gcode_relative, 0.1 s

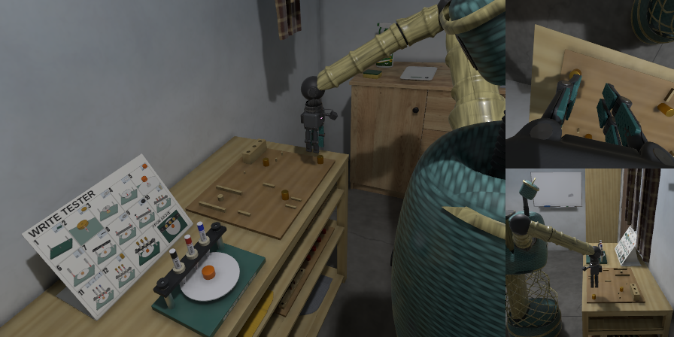R 617 -525 113, 0 1 -100, -1 100 1, 40. Base. Camera 105 595 794, 51 -68 -53, -84 -52 -13

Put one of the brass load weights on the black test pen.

G91 G1 X-0.9 Y-9.0 Z-5.8
